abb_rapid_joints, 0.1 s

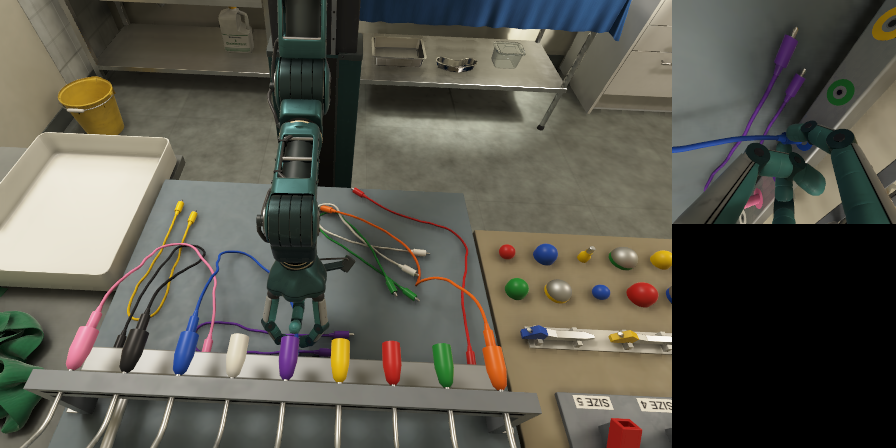R joints -2 25 67 0 -100 2, 583 11 907, 54 -1 -84, 84 -1 54, 21, tips 0 30 106, 11 6 149, -12 7 150. Torso joints 824. Base. Camera 820 67 1526, -61 0 -79, -3 100 3
MoveAbsJ [-1.5,25.0,67.4,0.4,-99.8,2.4], vmax, fine, tool0;
g_MoveTo 20.9;
Set_thumb [0.0,29.6,106.0];
Set_index [10.6,6.1,149.1];
Set_middle [-12.3,7.1,149.7];
Set_torso [824.1];
Set_base [0.0,0.0,0.0];

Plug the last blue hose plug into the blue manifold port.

MoveAbsJ [-1.5,26.8,64.5,0.3,-98.6,2.3], vmax, fine, tool0;
g_MoveTo 17.5;
Set_thumb [0.0,29.7,105.9];
Set_index [-10.1,-5.7,133.3];
Set_middle [8.6,-4.8,134.9];
Set_base [0.1,0.0,0.0];
